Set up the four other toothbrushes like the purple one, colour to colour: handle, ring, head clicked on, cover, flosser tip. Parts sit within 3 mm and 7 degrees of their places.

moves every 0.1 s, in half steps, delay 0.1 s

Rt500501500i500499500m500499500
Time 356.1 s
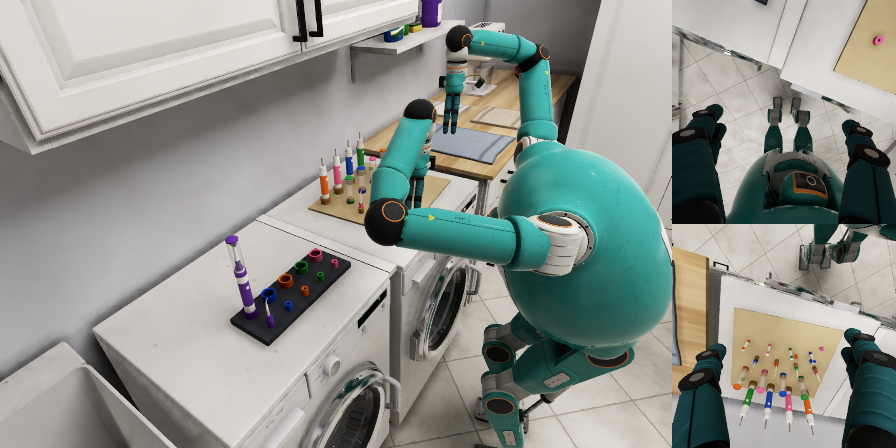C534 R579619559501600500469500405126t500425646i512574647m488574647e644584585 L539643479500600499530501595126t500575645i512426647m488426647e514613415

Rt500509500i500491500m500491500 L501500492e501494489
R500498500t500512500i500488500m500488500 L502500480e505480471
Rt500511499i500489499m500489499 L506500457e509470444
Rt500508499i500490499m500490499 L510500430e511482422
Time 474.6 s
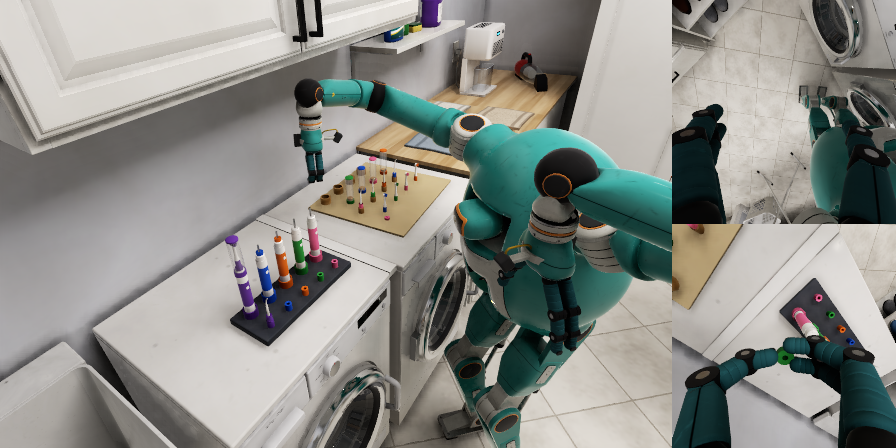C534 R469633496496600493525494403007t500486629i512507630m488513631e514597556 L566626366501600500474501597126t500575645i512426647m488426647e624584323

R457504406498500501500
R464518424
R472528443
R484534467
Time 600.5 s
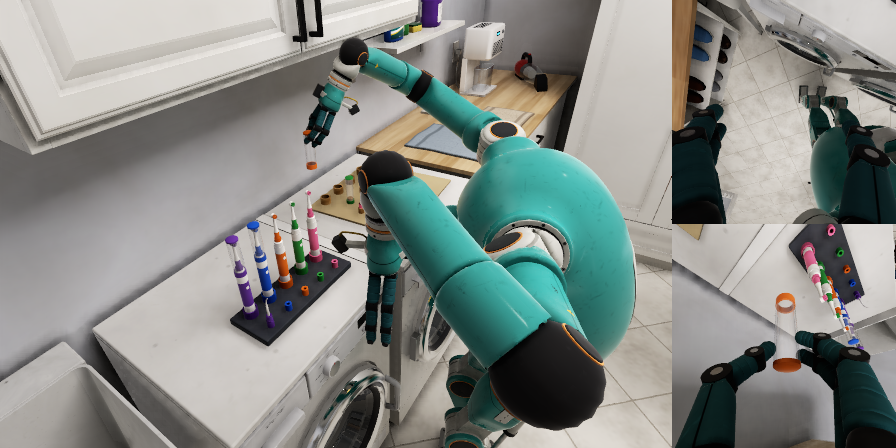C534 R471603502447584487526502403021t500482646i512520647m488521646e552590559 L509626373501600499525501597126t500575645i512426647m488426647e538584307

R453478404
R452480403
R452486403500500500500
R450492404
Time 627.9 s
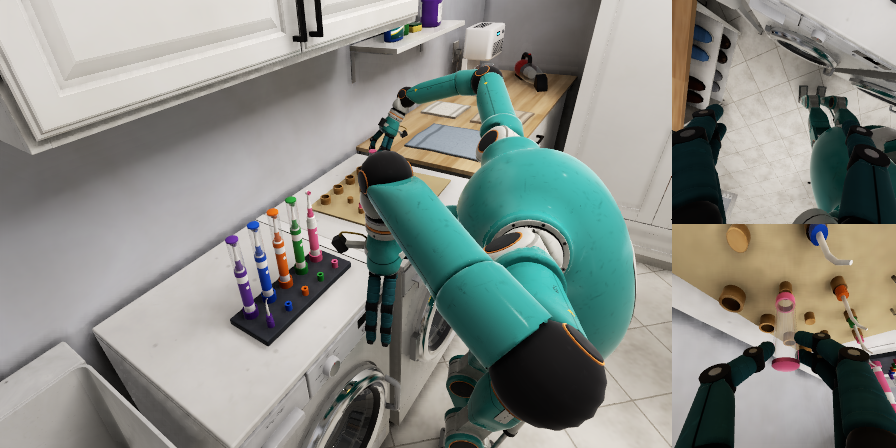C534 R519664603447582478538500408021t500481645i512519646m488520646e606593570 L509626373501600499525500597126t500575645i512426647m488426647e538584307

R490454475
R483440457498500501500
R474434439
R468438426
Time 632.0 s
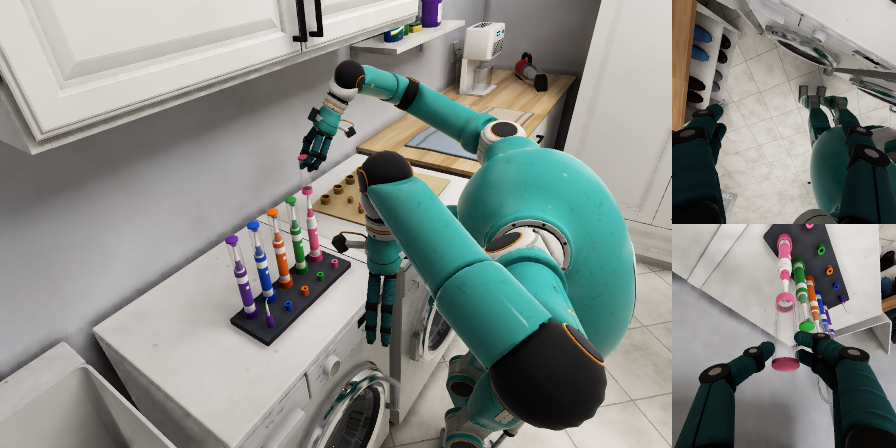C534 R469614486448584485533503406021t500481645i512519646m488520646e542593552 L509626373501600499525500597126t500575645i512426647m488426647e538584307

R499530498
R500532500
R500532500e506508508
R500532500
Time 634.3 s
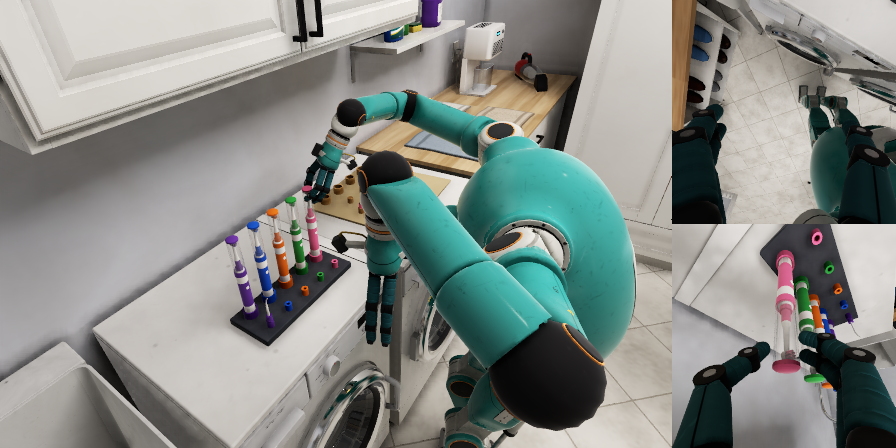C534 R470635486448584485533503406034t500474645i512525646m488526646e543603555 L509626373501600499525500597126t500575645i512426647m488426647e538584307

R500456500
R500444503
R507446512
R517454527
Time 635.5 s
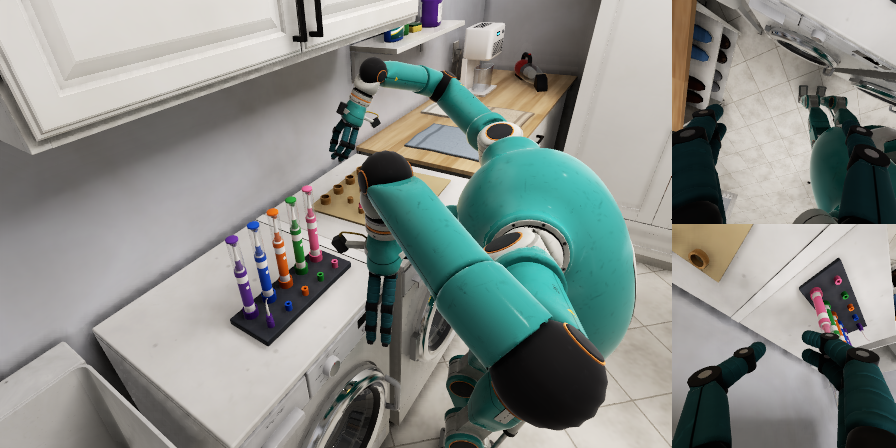C534 R489621519454588489527503404040t500471645i512528646m488528646e571594568 L509626373501600499525500597126t500575645i512426647m488426647e538584307

R552530587503510485500e576490511
R550532588501512486500
R550532588501512486500
R552532587502512483500
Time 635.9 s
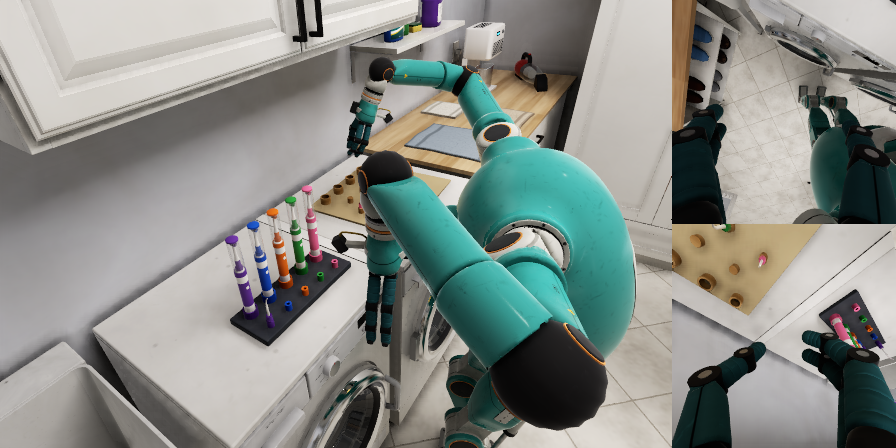C534 R502629541464593495518501402040t500471645i512528646m488528646e593592570 L509626373501600499525500597126t500575645i512426647m488426647e538584307

R552530589502512483500
R552528589503512485500
R552528589501512486500
R553530588500510487500
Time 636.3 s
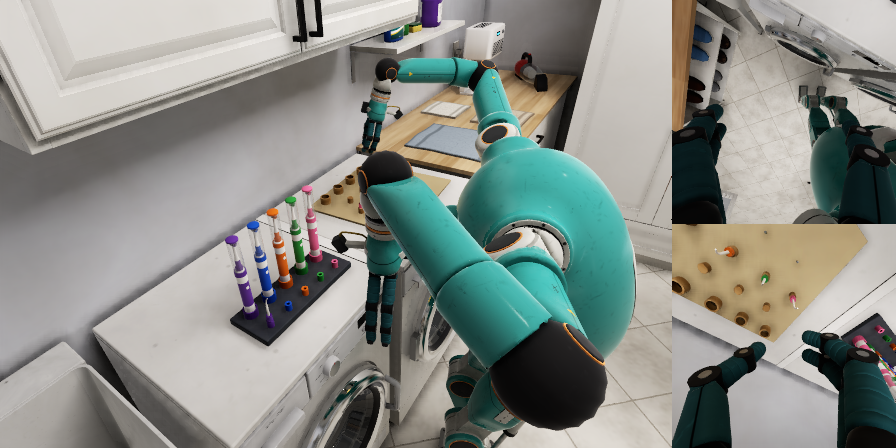C534 R514635561475597498509500400040t500471645i512528646m488528646e604589569 L509626373501600499525500597126t500575645i512426647m488426647e538584307

R553530588501506492500
R550530588502506493500
R552532587
R553534588502502496500
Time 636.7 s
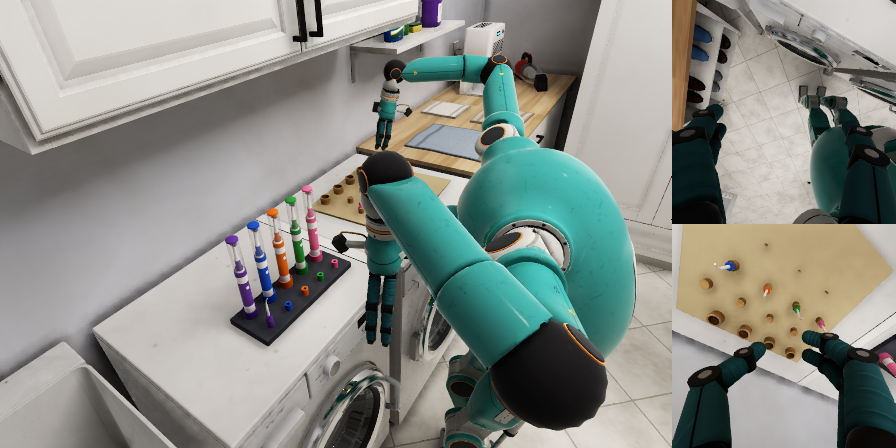C534 R524642578480598499505500400040t500471645i512528646m488528646e610586567 L509626373501600499525500597126t500575645i512426647m488426647e538584307

R552538587
R550544581
R545552572
R534556558
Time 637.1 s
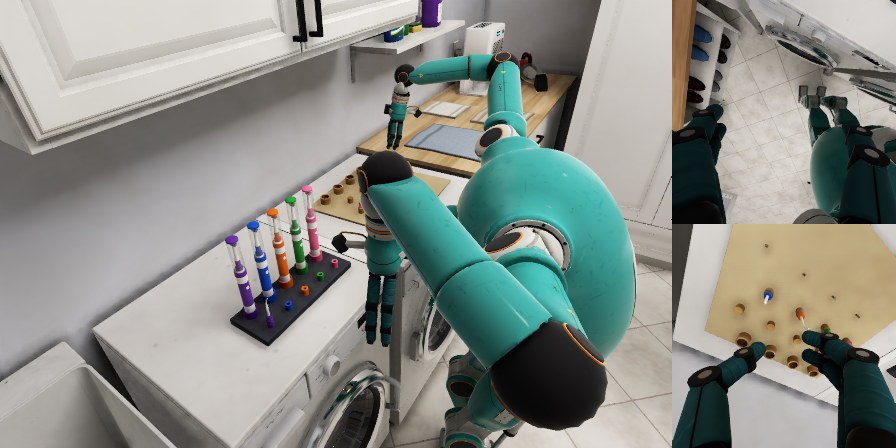C534 R536651596481598498505499400040t500471645i512528646m488528646e614584565 L509626373501600499525500597126t500575645i512426647m488426647e538584307

R521552535503500500500
R510542515
R503528503
R500514500
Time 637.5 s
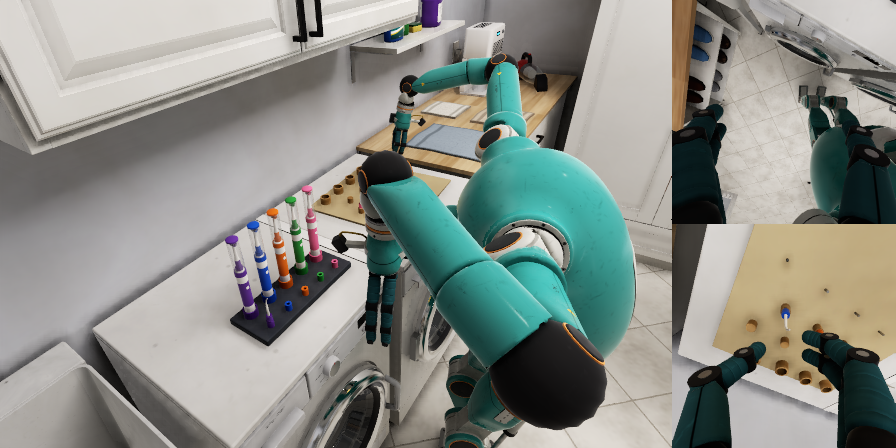C534 R540662603481598499505500400040t500471645i512528646m488528646e613585565 L509626373501600499525500597126t500575645i512426647m488426647e538584307

R500506500
R500504500
hold
R500502500
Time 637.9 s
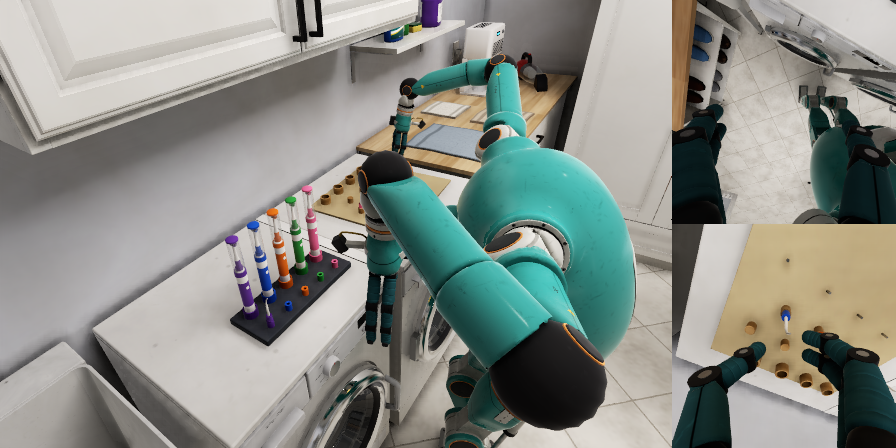C534 R540663603481598499505500400040t500471645i512528646m488528646e613585566 L509626373501600499525500597126t500575645i512426647m488426647e538584307

hold
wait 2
R499512498t500505500i500495500m500495500
R499530498
R500552500
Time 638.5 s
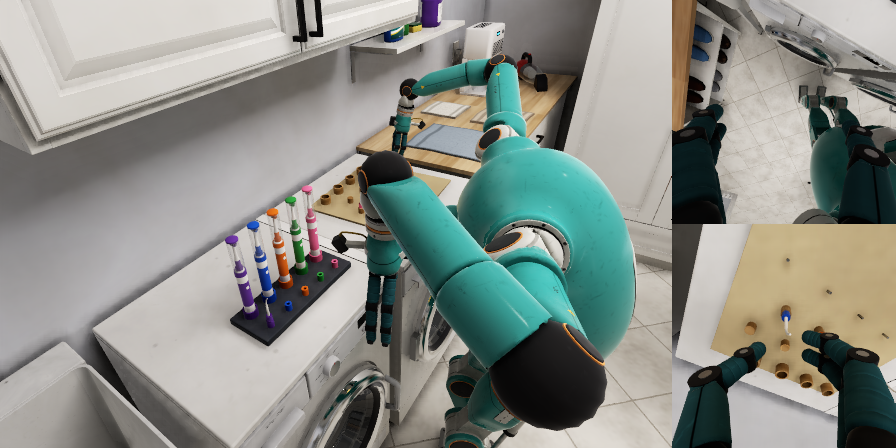C534 R539665603481598499505500400035t500473645i512526646m488526646e613586566 L509626373501600499525500597126t500575645i512426647m488426647e538584307

R501568502t500503500
R501572502t500500501i500501500m500501500
R501562502t500503499i500498499m500498499
R500542500t500500499i500499500m500499500
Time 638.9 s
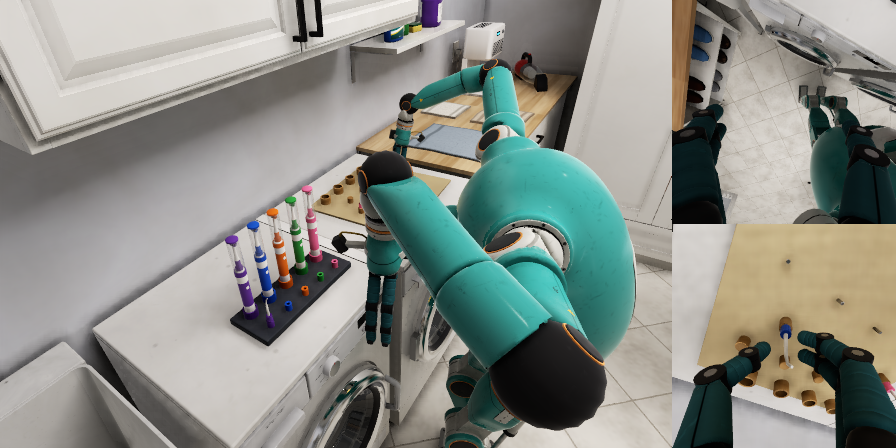C534 R540680603481598499505500400030t500476646i512523646m488523646e609590568 L509626373501600499525500597126t500575645i512426647m488426647e538584307

R500522500t500499500
R500512500t500499501i500500501
R500508500
hold
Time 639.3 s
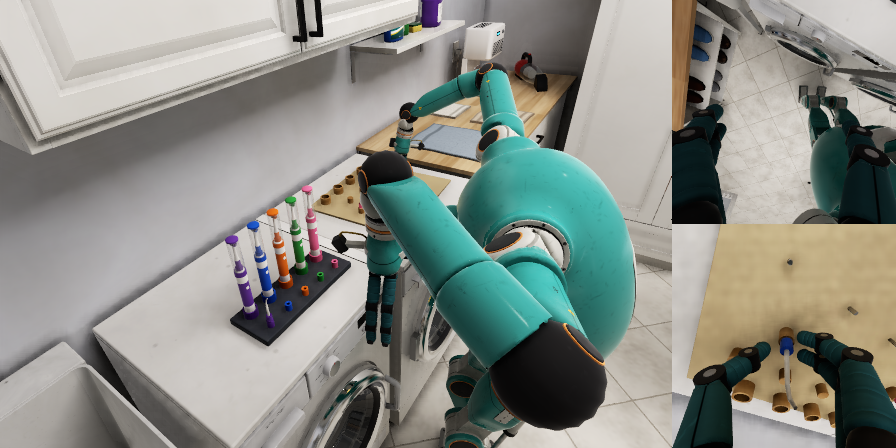C534 R540685603481598499505500400029t500476645i512522646m488522646e608591569 L509626373501600499525500597126t500575645i512426647m488426647e538584307

hold
hold
R498500501t500506500i500494500m500496501
hold
R498500501t500506500i500494500m500495500
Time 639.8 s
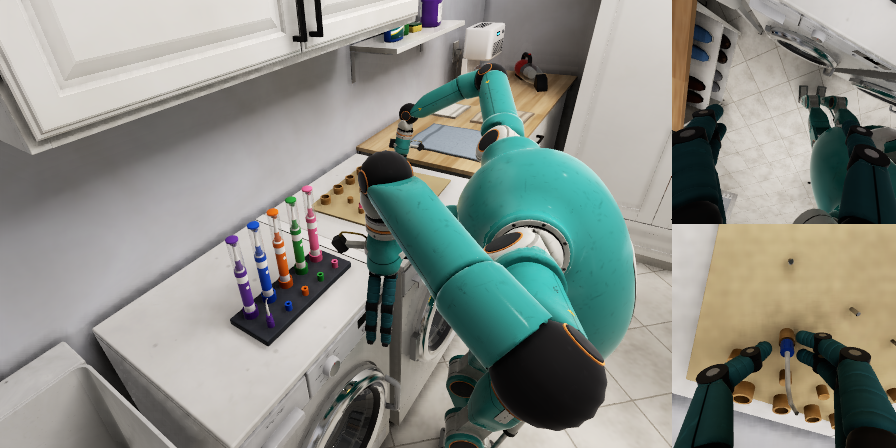C534 R539685603481598499505500400022t500481646i512519647m488520647e608592569 L509626373501600499525500597126t500575645i512426647m488426647e538584307

Rt500506500i500494500m500494500
Rt500506500i500494500m500494500
Rt500506500i500494500m500494500
Rt500506500i500494500m500494500
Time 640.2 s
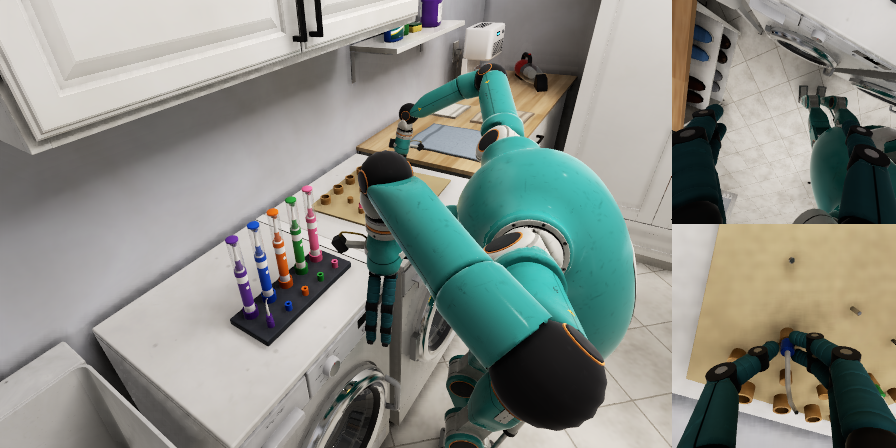C534 R539685603481598499505500400010t500487646i512513647m488514647e608592569 L509626373501600499525500597126t500575645i512426647m488426647e538584307

Rt500501499i500499499m500493499
Rt500503498i500496498m500496498
Rt500507497i500494497m500495497
hold
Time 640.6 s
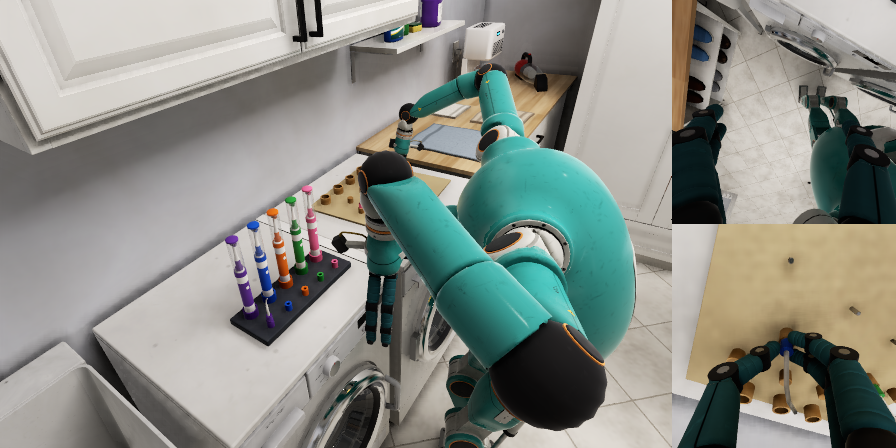C534 R539685603481598499505500400007t500488646i512512647m488512647e608592569 L509626373501600499525500597126t500575645i512426647m488426647e538584307

Rt500507497i500493497
Rt500505498m500494498
hold
Rt500505498i500492497m500492497
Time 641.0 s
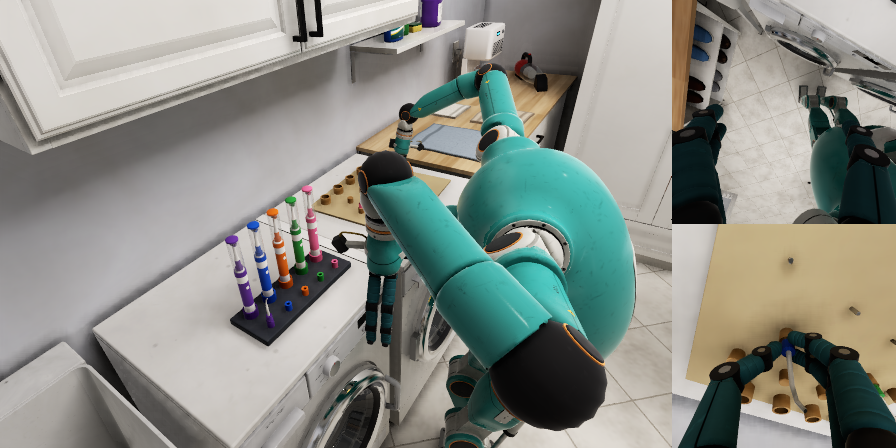C534 R539685603481598499505500400005t500490645i512512647m488513647e608592569 L509626373501600499525500597126t500575645i512426647m488426647e538584307

Rt500506497
R498494501t500507497i500491497
R498486501m500492497
R498476501
R502474499t500505498i500495498
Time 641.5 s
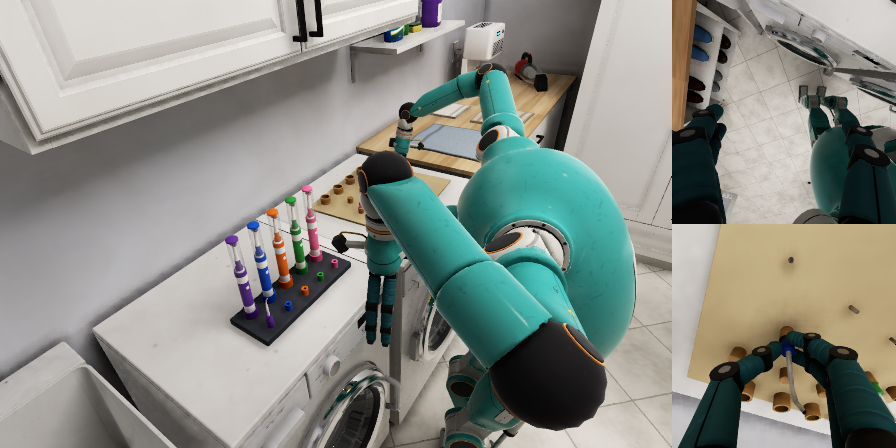C534 R539684603481598499505500400004t500490645i512510647m488513647e608591569 L509626373501600499525500597126t500575645i512426647m488426647e538584307

R500478500t500504498i500497498m500494497
R499486498
R500492500t500505498i500497499m500494498
R500494500
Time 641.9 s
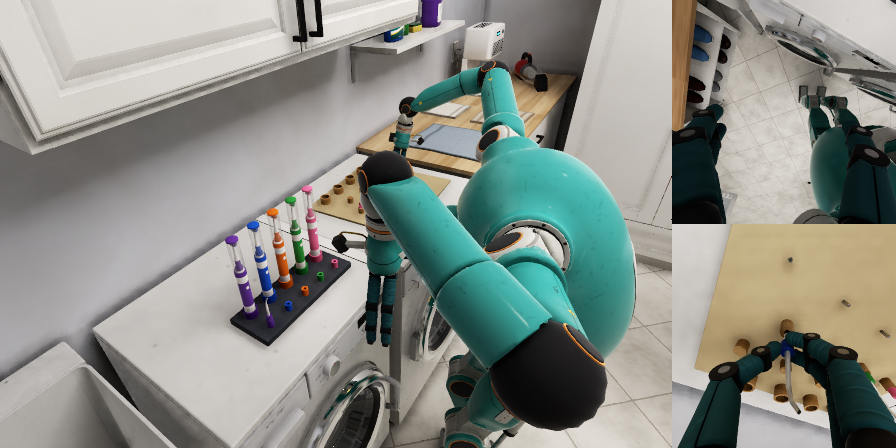C534 R539679603481598499505500400004t500489645i512510646m488512646e610590568 L509626373501600499525500597126t500575645i512426647m488426647e538584307

R500496500
R500498500
hold
hold
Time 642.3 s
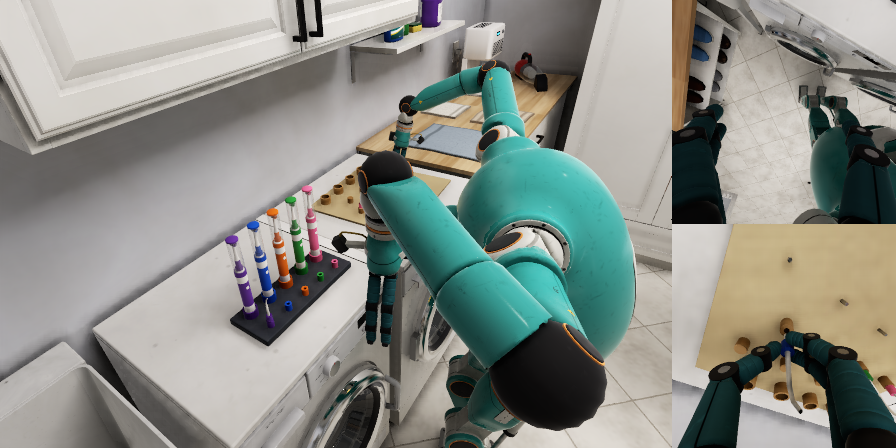C534 R539678603481598499505500400004t500489645i512510646m488512647e610589568 L509626373501600499525500597126t500575645i512426647m488426647e538584307

R499486498
R496470495
R487450487
R476436473
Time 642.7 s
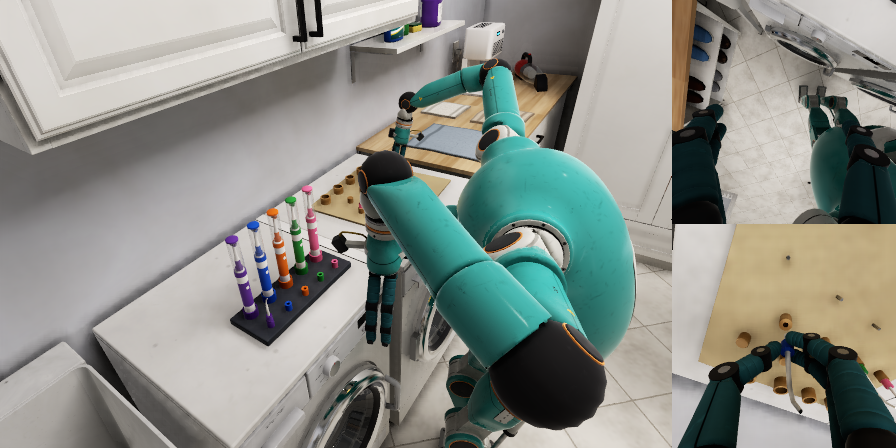C534 R539673602481598499505500400004t500489645i512510646m488512647e611588567 L509626373501600499525500597126t500575645i512426647m488426647e538584307

R461432455
R448436439
R441448427497500500500
R442462418
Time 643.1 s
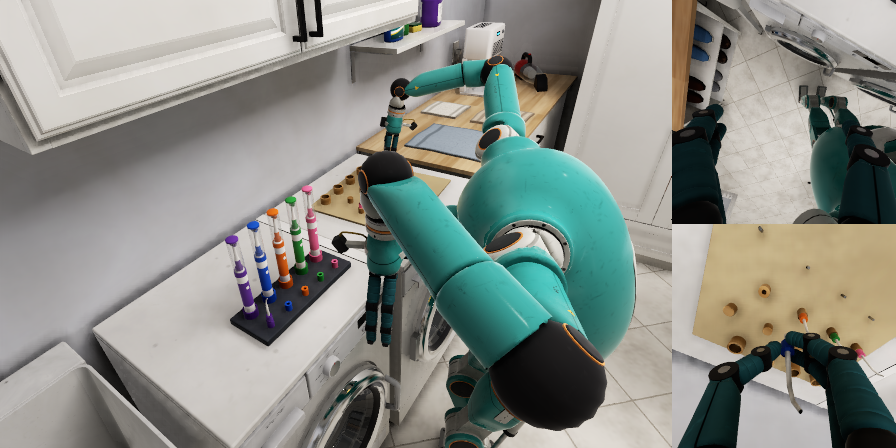C534 R528658590481598500504500400004t500489645i512510646m488512647e610587567 L509626373501600499525501597126t500575645i512426647m488426647e538584307

R443472410
R446480408
R450488404497498500500
R454496401e455518511
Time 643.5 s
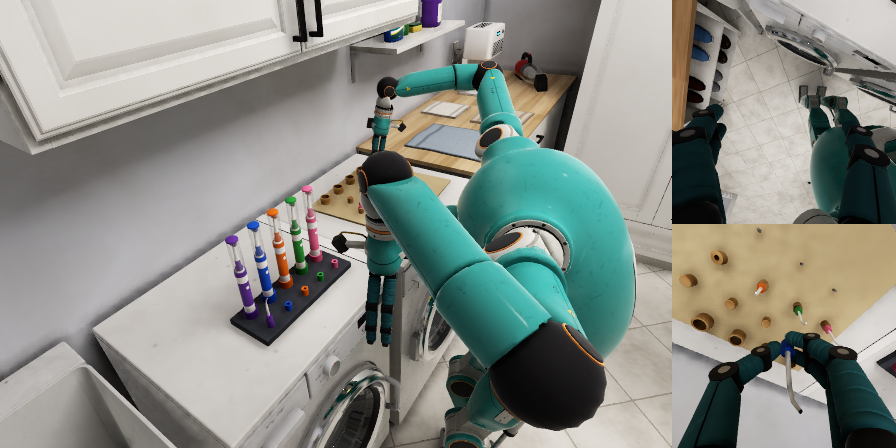C534 R517653572481598500505500400004t500489645i512510646m488512647e605590569 L509626373501600499525501597126t500575645i512426647m488426647e538584307

R457502399
R461504398499498498500
R465510397
R465508397
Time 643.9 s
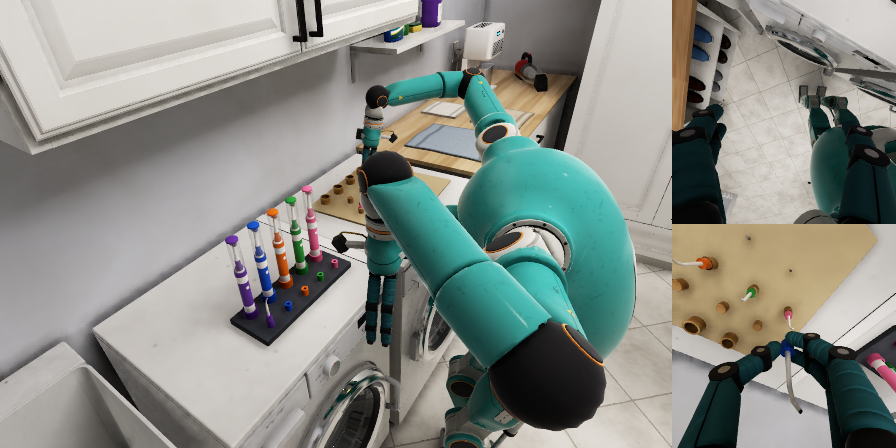C534 R507653546482598499506500400004t500489645i512510646m488512647e590596572 L509626373501600499525501597126t500575645i512426647m488426647e538584307

R467510396498498501500
R467512396497498500500e417522490
R468512397499498498500
R471512395
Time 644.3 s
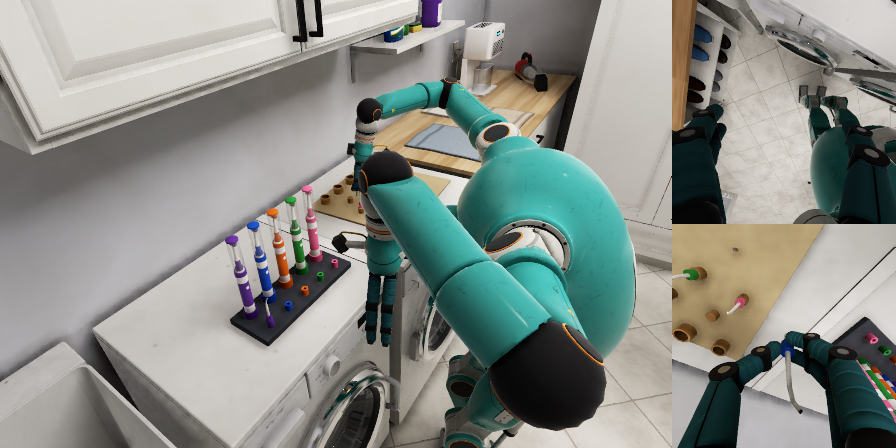C534 R501655526482598499507500400004t500489645i512510646m488512647e576601571 L509626373501600499525501597126t500575645i512426647m488426647e538584307

R473508396
R471508395499498498500
R470506393
R468502394e409506442
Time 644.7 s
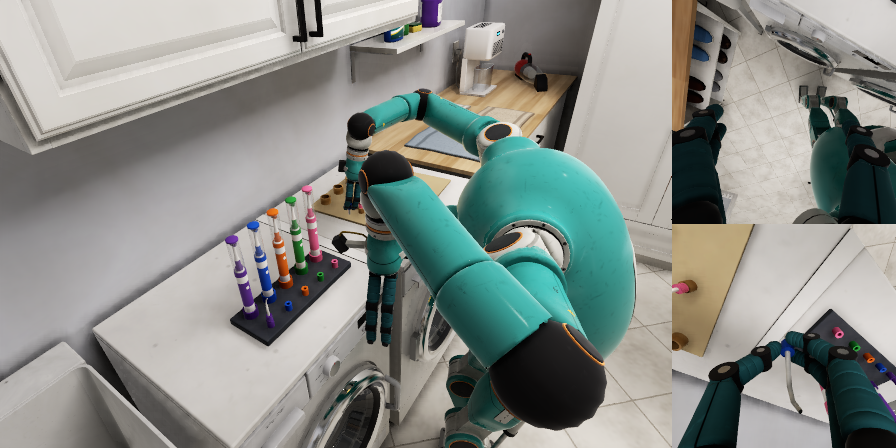C534 R494657500482598499508500400004t500489645i512510646m488512647e550607561 L509626373501600499525501597126t500575645i512426647m488426647e538584307

R470500396498498501500
R468498394497496500500
R465498397
R459498399500498500500
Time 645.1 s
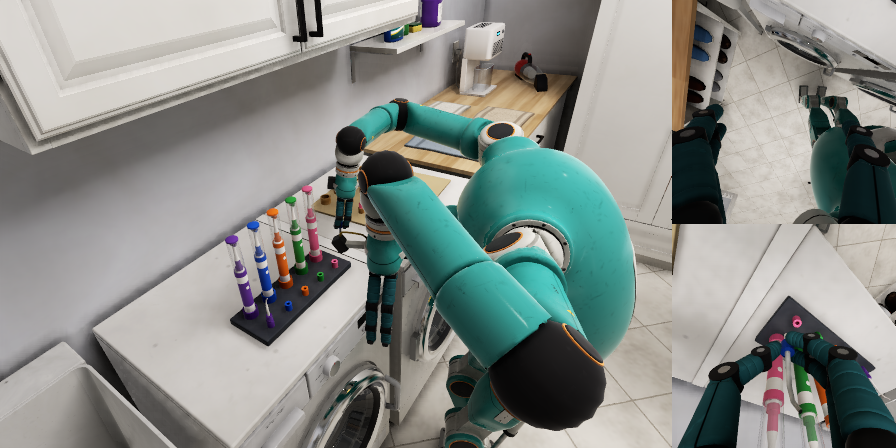C534 R487657477483598498510500401004t500489645i512510646m488512647e532607545 L509626373501600499525501597126t500575645i512426647m488426647e538584307

R455500403
R448502403
R440510413
R433518418t500507497m500493497
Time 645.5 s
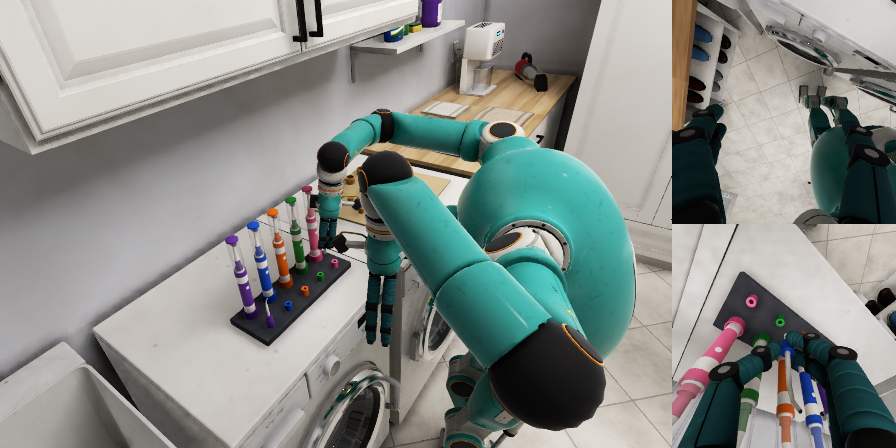C534 R475658456483599499511501401004t500489645i512510646m488512647e519608524 L509626373501600499525501597126t500575645i512426647m488426647e538584307

R428528427i500496498m500492497
R425536432498498501500t500508497i500495498
R430544446
R442550457
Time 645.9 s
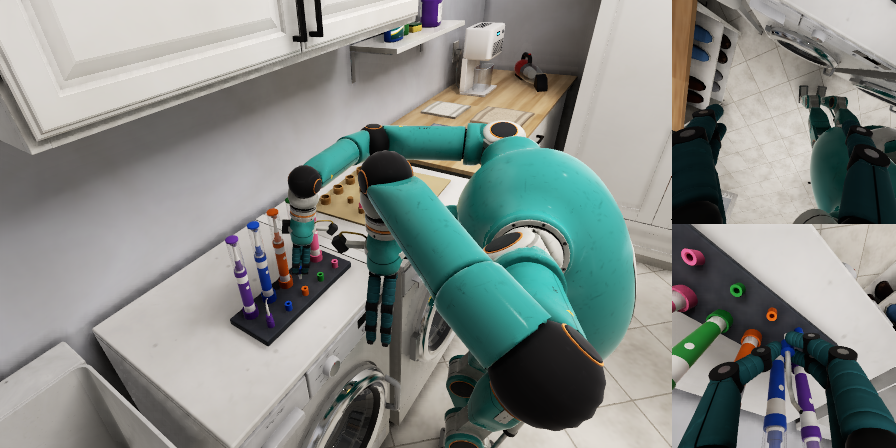C534 R460665440484599498511500401004t500490645i512510646m488512646e513612504 L509626373501600499525501597126t500575645i512426647m488426647e538584307

R461550475
R480542491
R492528499t500506498i500497499m500493498
R497514500t500505498m500494498
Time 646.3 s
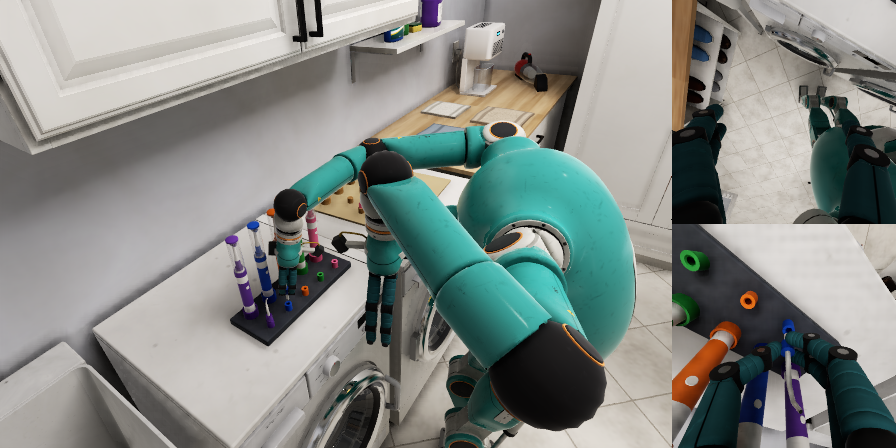C534 R454674436483599498511500401004t500490645i512510646m488512647e512616496 L509626373501600499525501597126t500575645i512426647m488426647e538584307

R498508501
Ri500497499
R501502502
R501502502
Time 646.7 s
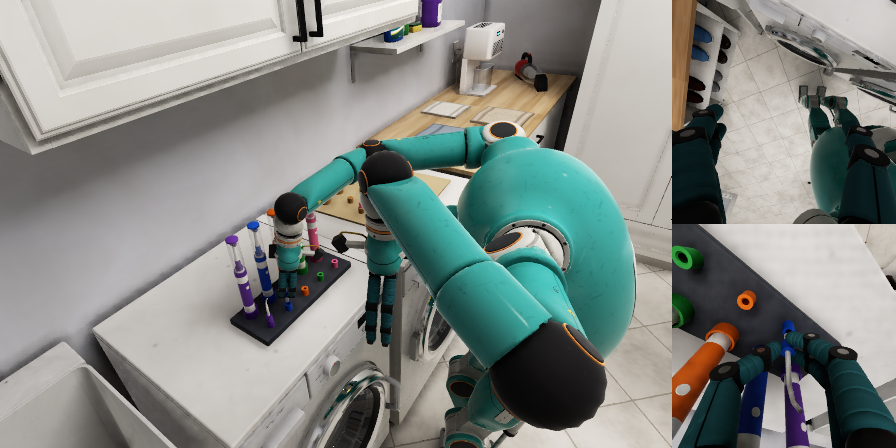C534 R454675436483598498512500401004t500490645i512510646m488512647e512617497 L509626373501600499525500597126t500575645i512426647m488426647e538584307

hold
R500500500502502499500
hold
R500500500500500500500
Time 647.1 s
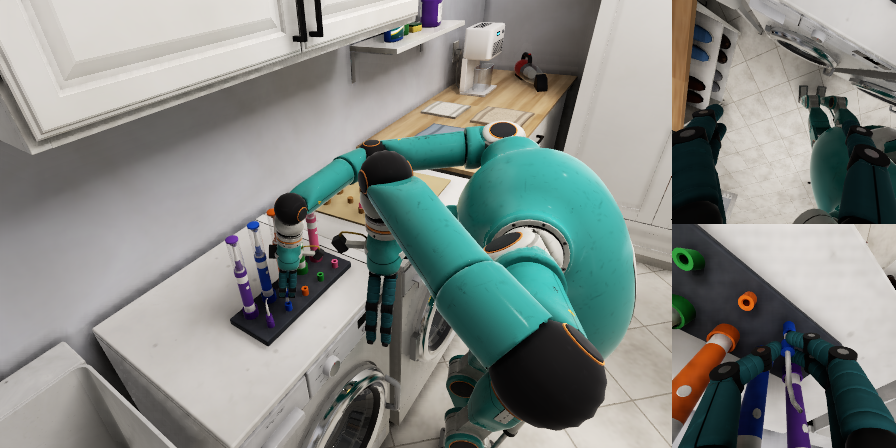C534 R454675437483599499511500401004t500490645i512510646m488512647e512617496 L509626373501600499525500597126t500575645i512426647m488426647e538584307

hold
R500502497500502500500
R501506494502504499500
R501510494502504499500
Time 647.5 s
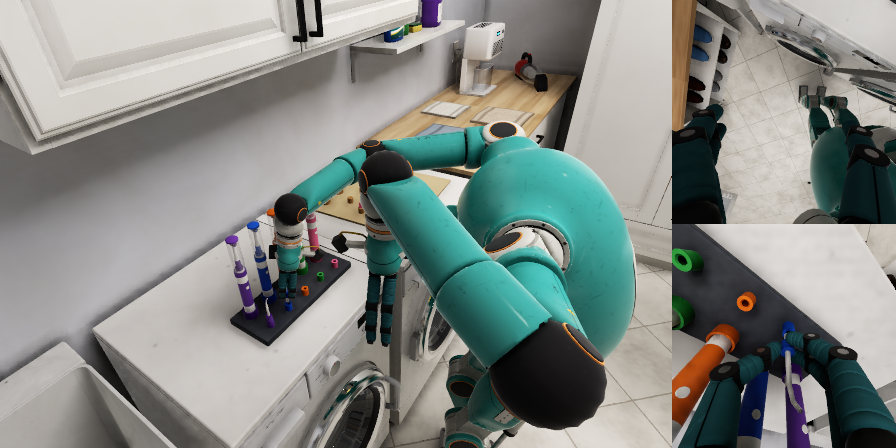C534 R454676436483599499510500400004t500490645i512510646m488512647e512617496 L509626373501600499525500597126t500575645i512426647m488426647e538584307

R500512497
R500516500
R500518500
R500516500
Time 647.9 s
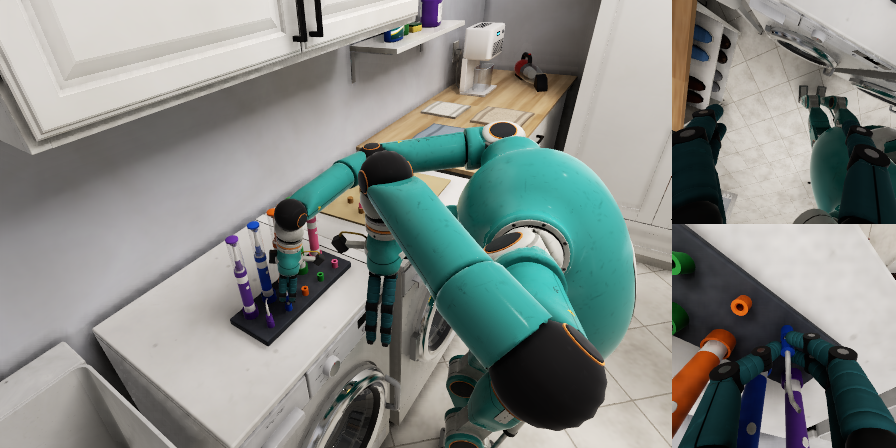C534 R454679436483599499508501400004t500490645i512510646m488512647e512618495 L509626373501600499525500597126t500575645i512426647m488426647e538584307

R500514500
hold
hold
R498504501t500505498i500498499m500495498
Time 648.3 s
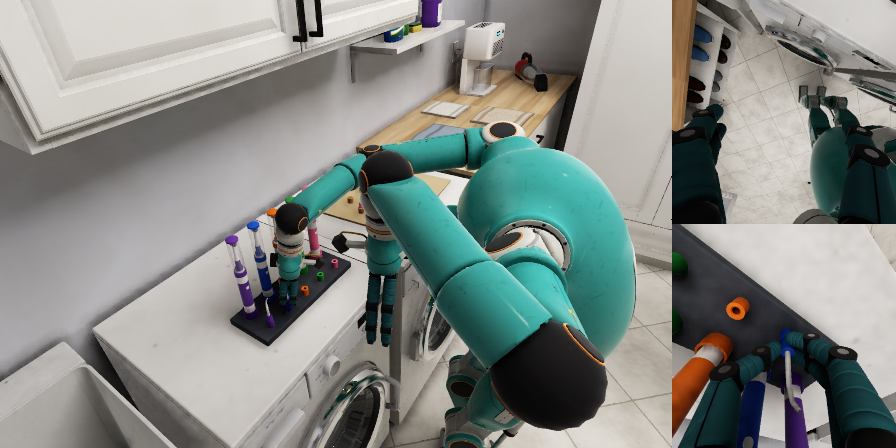C534 R455681436483599499509501400004t500490645i512510646m488512647e512620494 L509626373501600499525500597126t500575645i512426647m488426647e538584307

R498506501t500502499i500499500m500498499
Rt500499500i500501500m500501500
Rt500498500i500503500m500502500
Rt500497500i500504501m500503500
Rt500496500i500506501m500504500
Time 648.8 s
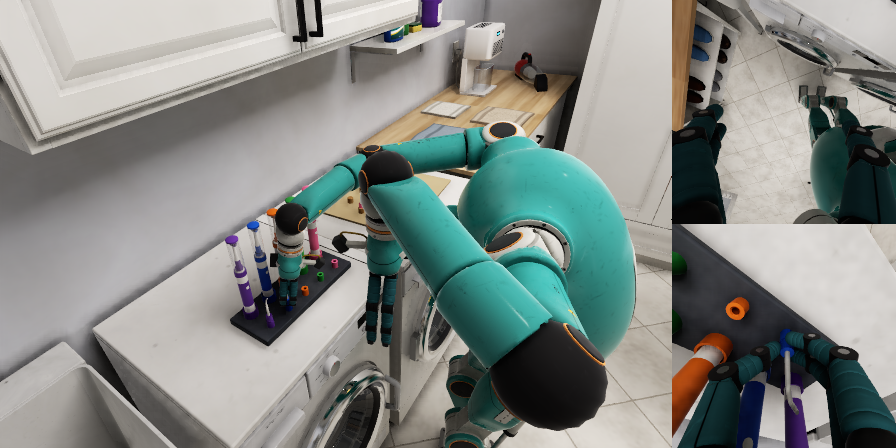C534 R454681436483599499509501400007t500487646i512510645m488514647e512620494 L509626373501600499525500597126t500575645i512426647m488426647e538584307

Rt500489500i500514502m500511500
Ri500516502m500509500
R500502500i500517502m500505500
Ri500505501
